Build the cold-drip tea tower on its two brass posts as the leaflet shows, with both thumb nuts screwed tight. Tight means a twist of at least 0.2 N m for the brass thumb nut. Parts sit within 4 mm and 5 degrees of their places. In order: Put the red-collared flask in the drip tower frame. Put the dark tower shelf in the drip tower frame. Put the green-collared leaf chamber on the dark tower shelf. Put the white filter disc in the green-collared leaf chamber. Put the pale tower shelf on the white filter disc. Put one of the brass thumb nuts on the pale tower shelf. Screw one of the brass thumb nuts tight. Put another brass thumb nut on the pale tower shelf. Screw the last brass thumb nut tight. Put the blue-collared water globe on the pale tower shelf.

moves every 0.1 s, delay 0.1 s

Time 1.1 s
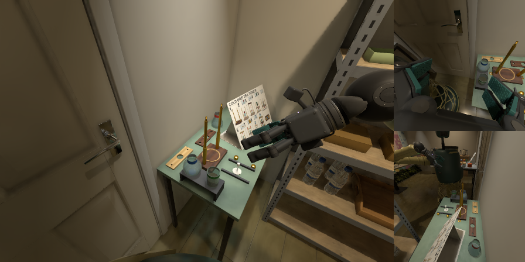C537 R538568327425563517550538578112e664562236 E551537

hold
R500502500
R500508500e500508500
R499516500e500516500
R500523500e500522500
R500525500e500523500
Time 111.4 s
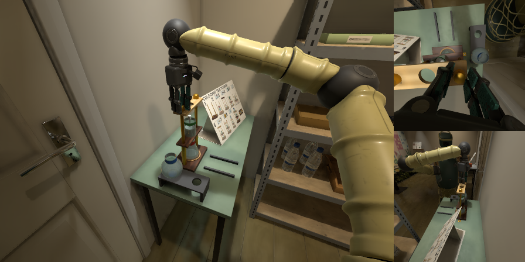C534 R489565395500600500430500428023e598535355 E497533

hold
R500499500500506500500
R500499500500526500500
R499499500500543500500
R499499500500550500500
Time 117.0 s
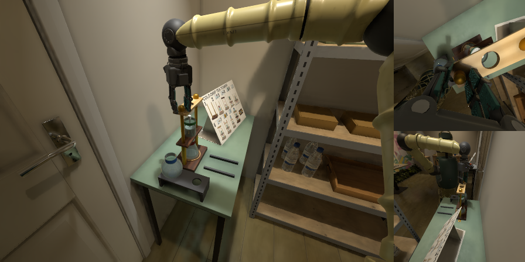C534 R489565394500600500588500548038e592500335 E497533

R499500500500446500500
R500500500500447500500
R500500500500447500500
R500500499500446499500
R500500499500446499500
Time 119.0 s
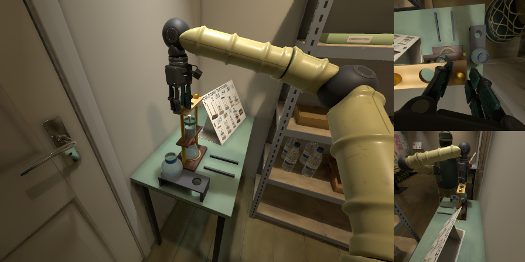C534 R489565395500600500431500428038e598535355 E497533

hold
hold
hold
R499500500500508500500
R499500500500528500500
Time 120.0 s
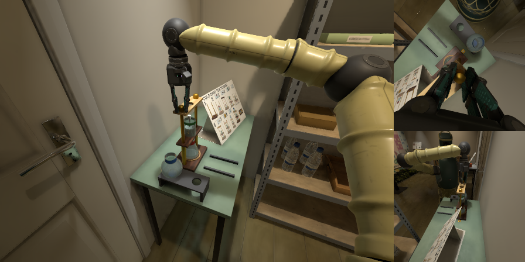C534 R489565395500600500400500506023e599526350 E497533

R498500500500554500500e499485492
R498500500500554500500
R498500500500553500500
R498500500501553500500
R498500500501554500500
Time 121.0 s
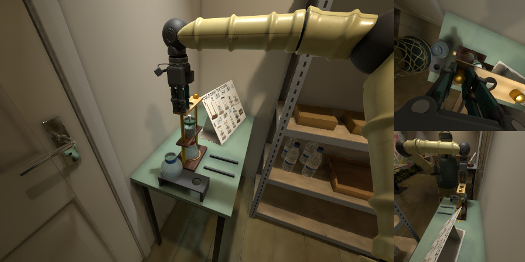C534 R490565394500600500542500591023e595507340 E497533

R498500501501554500500
R498500501501554500500
R498500501501554500500
R498501501501554500500
R498501501501554500500
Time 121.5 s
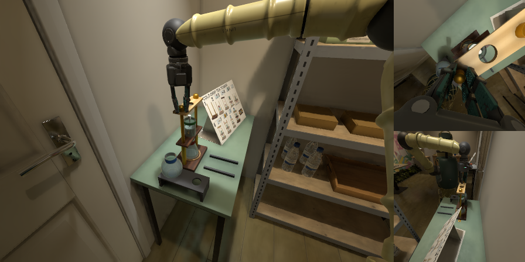C534 R489565394500600499599500512023e590495331 E497533

R499501501501553500500
R499501501500553500500
R499501501500554499500
R499501501500554499500
R499501501501554499500
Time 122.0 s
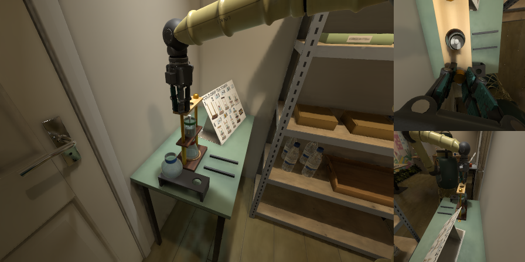C534 R489564394499600499553500415023e578481318 E497533

R499501501501554499500
R499501500501553499500
R499501500501553499500
R499501500501549499500
R499501500500529499500
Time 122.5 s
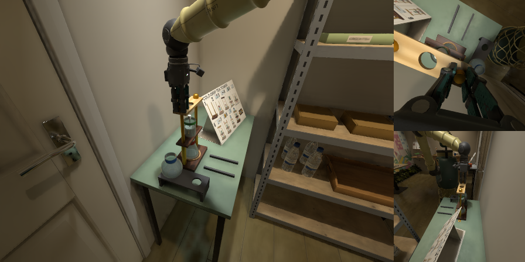C534 R489564394499600500466499406023e565472308 E497533

R499501500500509500500
hold
hold
R499501500500500500515
hold
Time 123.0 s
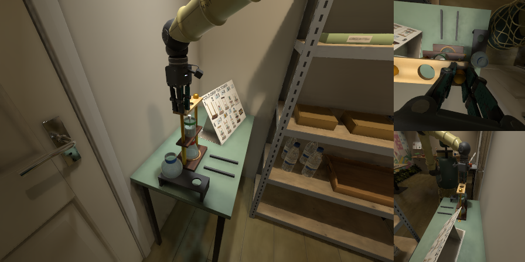C534 R489564395500600500442500418023e560470305 E497533

hold
hold
R501500500500494500500
R500500500500474500500
R500500500500455500500
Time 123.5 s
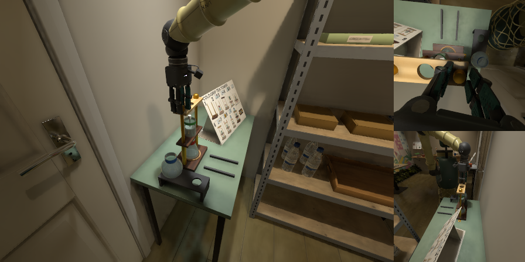C534 R489565395500600500445500417038e560470305 E497533

R500500500500447500500
R500500500500445500500
R499500500500445500500
R500500500499446500500
R500499500499446500500
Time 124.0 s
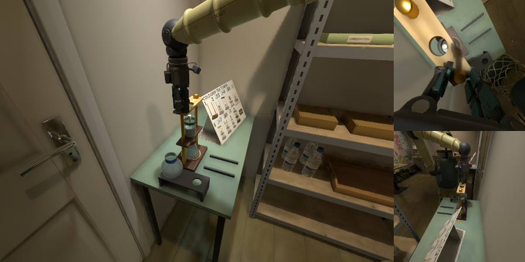C534 R489565394500600500537500407038e577480318 E497533

R499499500500446500500
R499500500500445500500
R500501500500445500500
R500500500500446500500
R500500499500446500500
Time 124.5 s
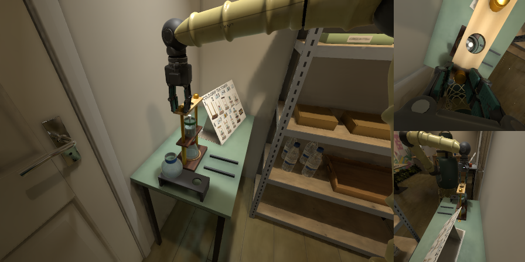C534 R489565395500600500599500485038e588493329 E497533

R499500499499446500500
R499500500499451499500
R500500500500471500500
R499500499500490500500
hold
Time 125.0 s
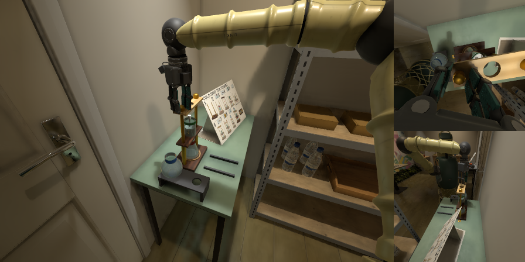C534 R489565394500600500576500565038e594504337 E497533

hold
hold
R500500500500501500462
R500500500
R500500500500500500500
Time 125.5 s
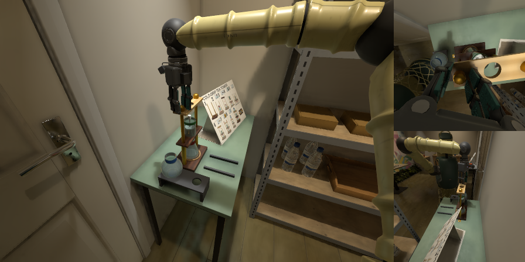C534 R489565395500600500575500566025e594504337 E497533

hold
hold
R499500500500514500500
R499500500500537500500
R499500500500551500500
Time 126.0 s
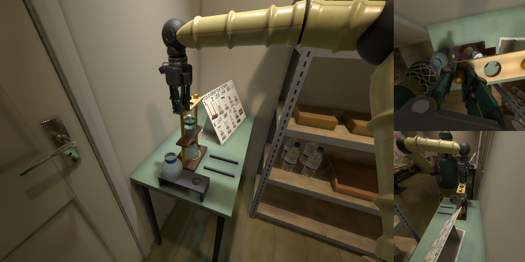C534 R489565394500600500585500553023e592501335 E497533

R499500500501554500500
R499500500501555500500
R499500500501555500500
R499500500500548500500e482476481
R498500500500538500500
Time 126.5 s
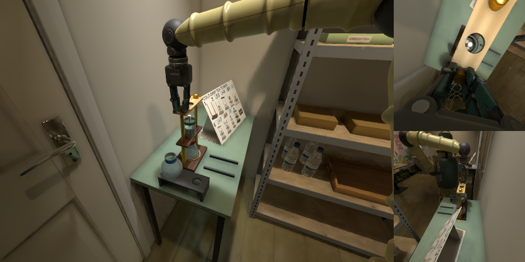C534 R489565395500600500593500464023e587491327 E497533

R499500501501529500500
R499500501501521500500
R499499500500513500500
hold
hold
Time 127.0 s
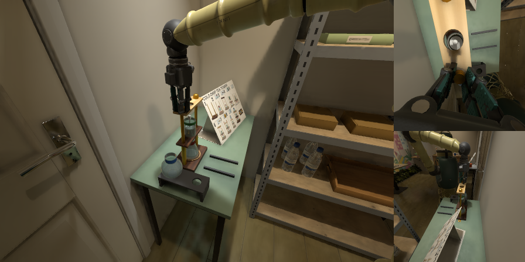C534 R489565394500600500565500424022e581484322 E497533

hold
hold
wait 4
R499499501500512500500
R499500501500523500500
R499499500501524500500e495496496
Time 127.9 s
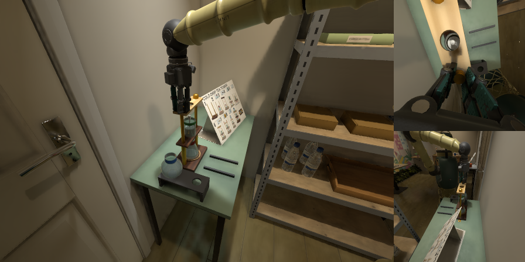C534 R489565395500600499552499414023e579482320 E497533

R499499500501520500500e502502501
R499499501500513500500
hold
R498499500501502500500
hold
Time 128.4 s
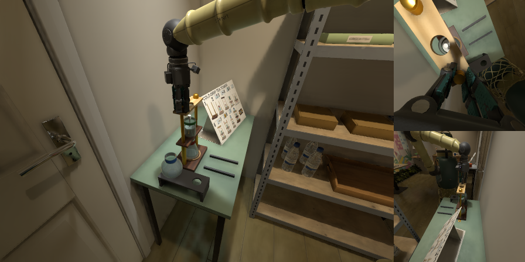C534 R490565395500600499534499406023e579482320 E497533

hold
hold
hold
R498500500500513500500
R498500500500524500500
R499500501501518500500
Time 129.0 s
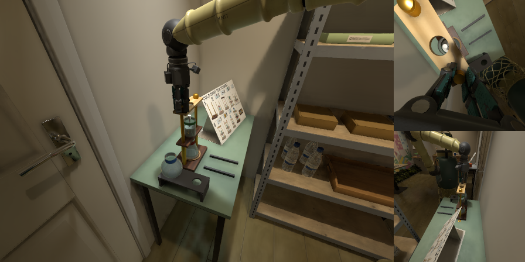C534 R489565394500600499526499404023e578481319 E497533

hold
hold
R499500501500510500500
R499500501500518500500
R499500501501513500500
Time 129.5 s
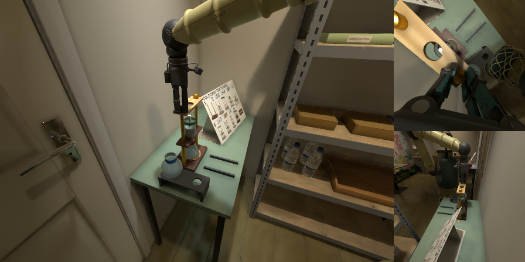C534 R489565394500600500505500400023e575479316 E497533

hold
hold
hold
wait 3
R499500501500500500515
hold
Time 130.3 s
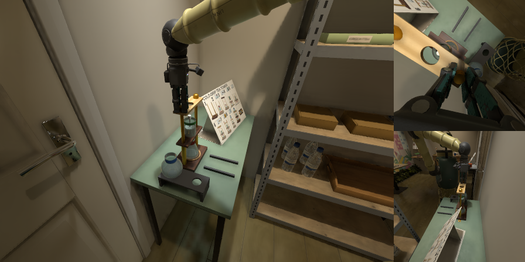C534 R489565394500600500493500400022e573477315 E497533

R499500500
hold
hold
hold
R500499500500500500462
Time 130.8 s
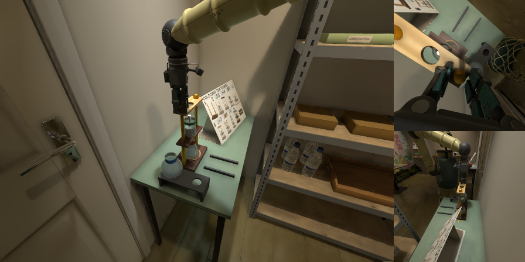C534 R489565394500600500493500400037e573477315 E497533

hold
hold
hold
R500500501500501500500
R500500501500504500500
R499500501500507500500
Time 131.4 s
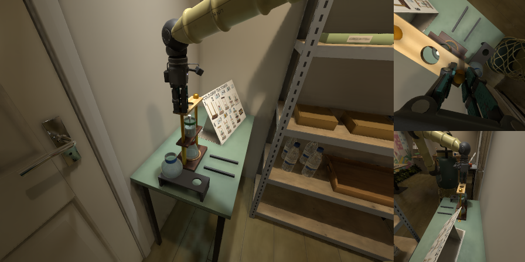C534 R489565394500600500492500400023e573477315 E497533

hold
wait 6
R500497501
R500495501
hold
R499494500
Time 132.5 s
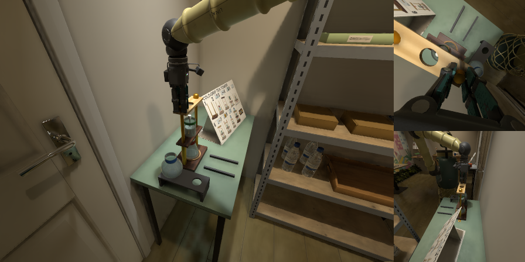C534 R489564394500600499486499401023e572477314 E497533

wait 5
R500494500501500500515
hold
hold
hold
hold
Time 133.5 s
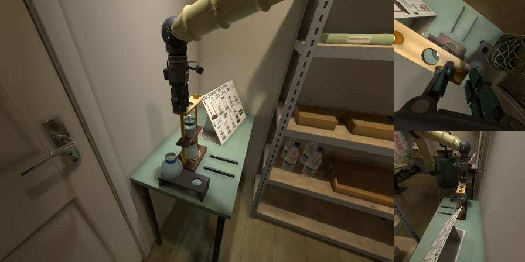C534 R489563394500600500486500401038e572476313 E497533

hold
R499500500
hold
hold
R500490500
R500481498500499500500e505499498
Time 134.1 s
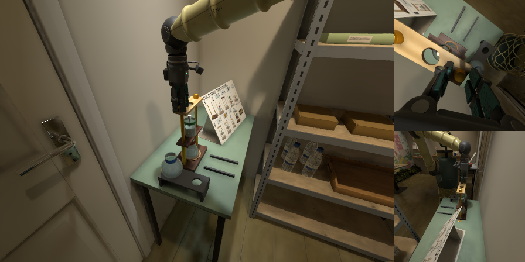C534 R489563395500600500486500401038e572476313 E497533

R497481491500490496500e510504505
R495488483500478492500e506506508
R492499476501468488500e496501502
R490507470502461485534
R489513470505459485500
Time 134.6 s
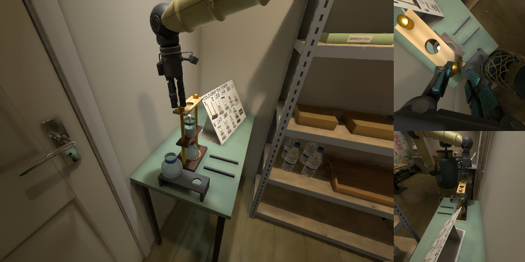C534 R487557388511599502516501401038e574477314 E497533

R491517472507459486500
R493521474509460488500
R493525477511461489500
R494531480512462491500
R495534481513463493500
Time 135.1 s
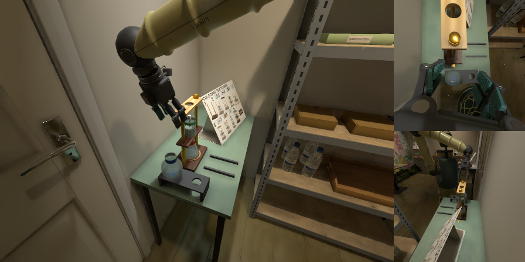C534 R483567374524592532581500441072e571473309 E497533

R496534482515466495500e507495491
R496534482518470497500e499494490
R496532483520478498500e484491487
R496529483521485499500e470491489
R497522487518491501500e470495495
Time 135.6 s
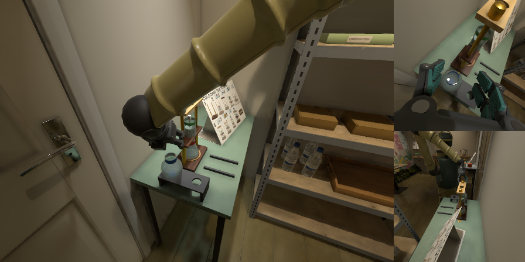C534 R480586364504573568600499496072e570470303 E497533

R498514492512495502500
R500507497506498501500
hold
hold
R500500500500500500500
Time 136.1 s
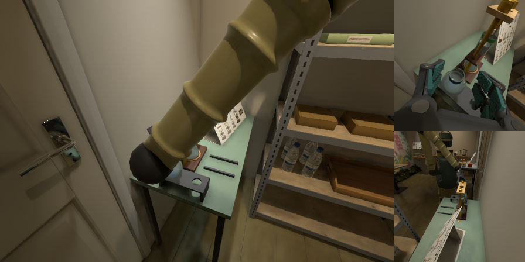C534 R479593360496558581600500505072e560469302 E497533

hold
hold
R500506507
R500513514
R499520519
R499522521
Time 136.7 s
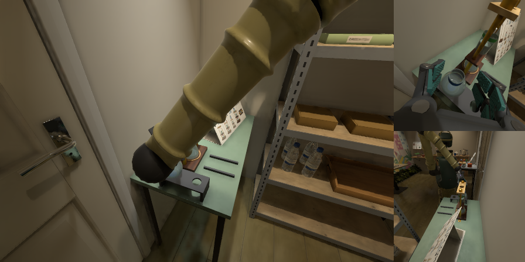C534 R479595363496559581600500505072e559471306 E497533

R499518517
R500512510
R500505504
hold
hold
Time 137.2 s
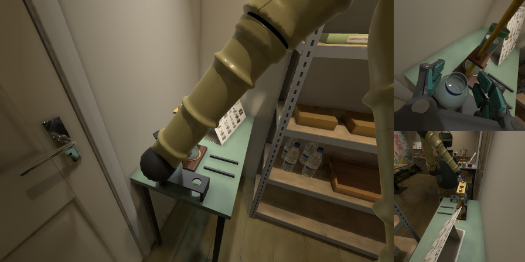C534 R479603371496558581600500505072e556476315 E497533

R500500500500500500460
R500499500500500500460
R500500500500500500460
R500500500500500500460
R500500500500500500490
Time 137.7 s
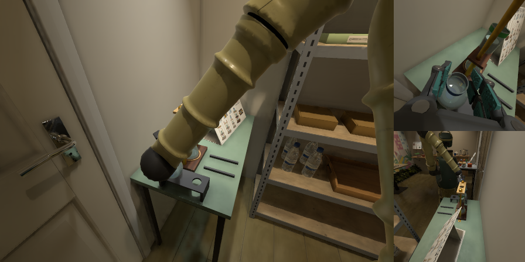C534 R479603371496558581600500505045e556476315 E497533

R500500500500500500490
R500500500500500500490
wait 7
R500494500
R500486500e505492488
R500474499e511487480
R500465499e517484474
R503459500
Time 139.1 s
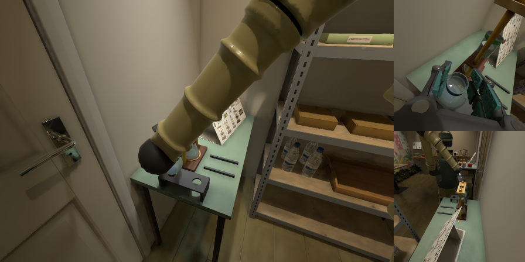C534 R479596371496559581600500505045e559473310 E497533

R506455501500501500500
R510450501501502500500e546497487
R514446501501502500500e562510503
R518446503500502500500e561512502
R518445503500502500500e553512497
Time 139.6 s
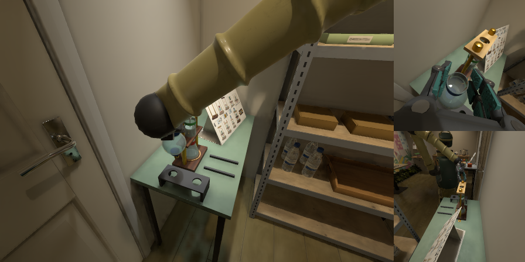C534 R485569371498559581600500503045e580470300 E497533

R516444503501501500500e549513496
R517445506501499500500e548518499
R519446510501496500500e546517495
R519447512501493500500
R518448512501493500500
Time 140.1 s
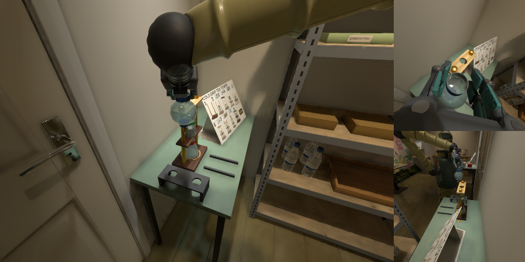C534 R496537375494559581600499508045e612479297 E497533

R516453512501495500500
R510472509501497500500
hold
hold
R499500500
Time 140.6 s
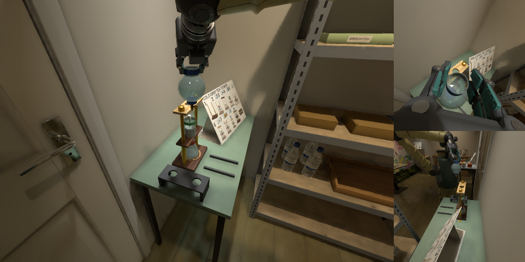C534 R500524378489558581599499514045e619481294 E497533

hold
hold
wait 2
R498499508
R497500519
R495501533
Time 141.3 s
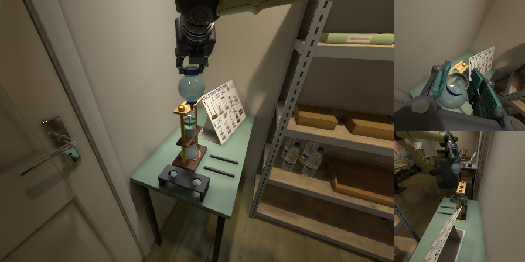C533 R500524380489558581599499513045e619481295 E497533

R494501541
R494500545500500501500
R494501545
R495505539
R496510531
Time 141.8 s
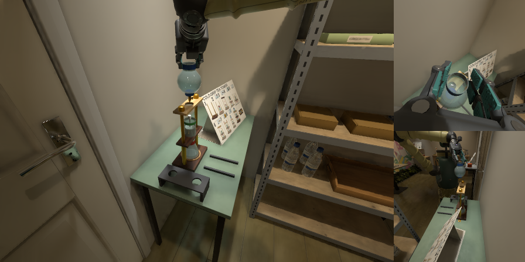C534 R497525404489559580599500513045e611485307 E497533

R497517519
R499523509
R500525502
R500522499
R499519499
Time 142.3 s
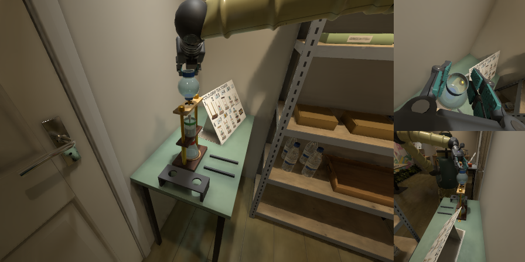C534 R496535411489558581599500513045e609487312 E497533

R499517500
R500512500
R500507499
R500503499
hold
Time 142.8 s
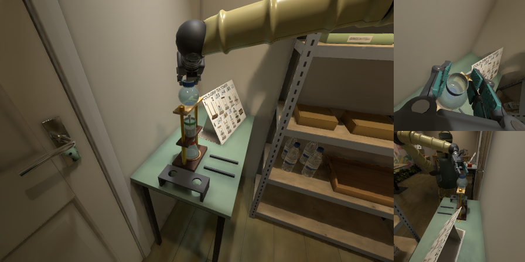C534 R496543411489558581599500513045e609489314 E497533

hold
R499502500499500500515
hold
hold
hold
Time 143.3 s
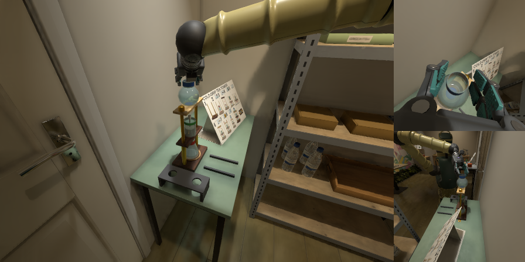C534 R496543411489558580599500513060e609489315 E497533

R500499499
hold
hold
R501496492500500500519
R502491483
R504483470e511494484
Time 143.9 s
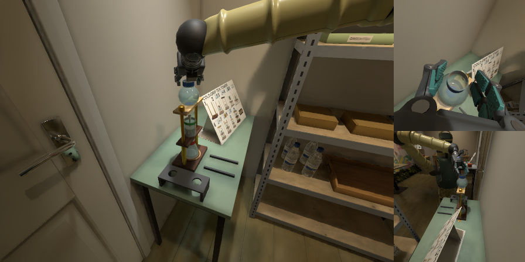C534 R497542409489558580599500513072e610489313 E497533

R505479461
R506477458
R505479459500500499500
R503484469
R502490481
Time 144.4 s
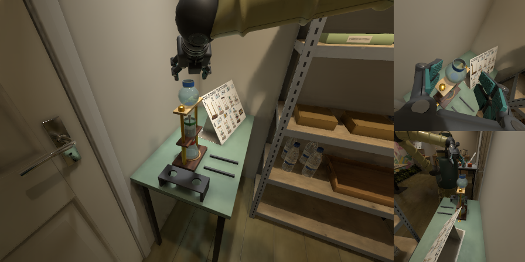C533 R500530387489558581599500513079e617483300 E497533

R501496492
hold
hold
hold
hold
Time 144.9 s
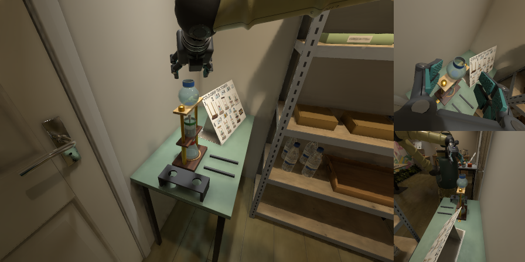C534 R500529385489558581599500513079e618483298 E497533

hold
hold
hold
hold
hold
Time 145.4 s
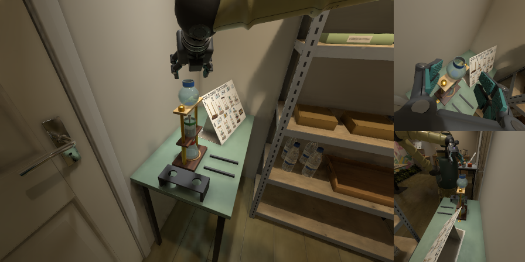C534 R500529385489558581599500513079e618483298 E497533

hold
hold
hold
hold
hold
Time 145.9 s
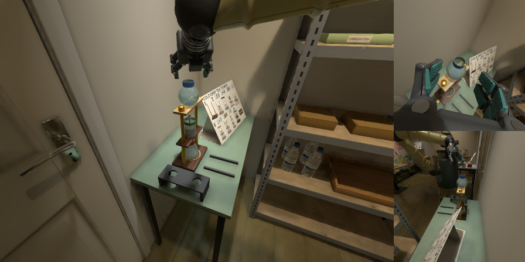C534 R500529385489558581599500513079e618483298 E497533

done
